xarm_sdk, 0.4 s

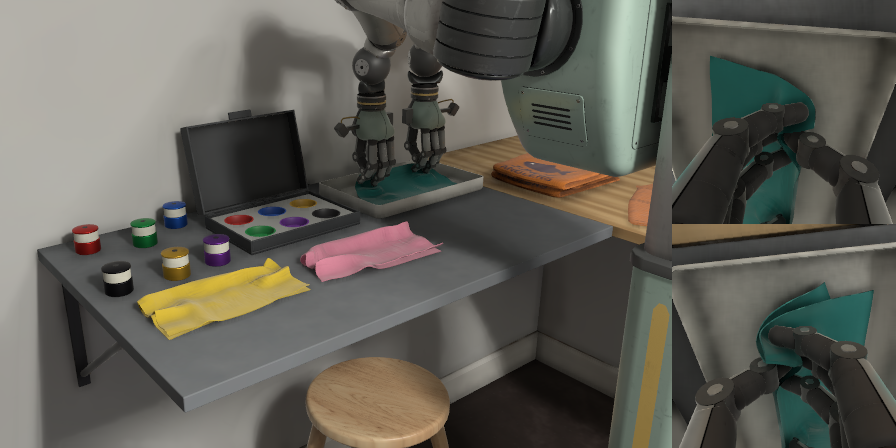R 624 -189 45, 0 1 -100, -100 1 0, 0, tips 0 -1 141, 23 -2 142, 0 14 148, -23 1 143. L 618 -39 46, -1 -1 -100, 100 0 -1, 0, tips 0 9 143, 23 9 141, 0 -8 148, -23 3 144. Base. Camera -474 875 479, 75 -56 -35, -60 -80 -1
right.set_servo_cartesian([623.6, -189.1, 45.0, -180.0, 0.3, -90.4])
right.set_gripper_position(0)
right.move_thumb(0.0, -1.4, 140.6)
right.move_index(23.0, -2.5, 141.6)
right.move_middle(0.0, 13.8, 148.2)
right.move_ring(-23.0, 1.3, 143.0)
left.set_servo_cartesian([618.0, -38.9, 45.5, -179.6, 0.4, 89.8])
left.set_gripper_position(0)
left.move_thumb(0.0, 8.7, 143.2)
left.move_index(23.0, 9.2, 141.1)
left.move_middle(0.0, -8.4, 147.9)
left.move_ring(-23.0, 2.9, 144.2)
base.move(0.0, 0.0, 0.0)

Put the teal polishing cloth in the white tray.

right.set_servo_cartesian([639.1, -189.5, 30.6, -179.8, 0.3, -90.4])
right.move_thumb(0.0, 12.0, 132.7)
right.move_index(23.0, -2.4, 141.2)
right.move_middle(0.0, -5.6, 140.7)
right.move_ring(-23.0, -1.9, 141.3)
left.set_servo_cartesian([633.2, -37.9, 31.3, -179.9, 0.4, 89.9])
left.move_thumb(0.0, -10.3, 132.5)
left.move_index(23.0, 10.2, 141.0)
left.move_middle(0.0, 8.5, 140.1)
left.move_ring(-23.0, 10.0, 140.4)
base.move(-0.2, 0.0, 0.0)
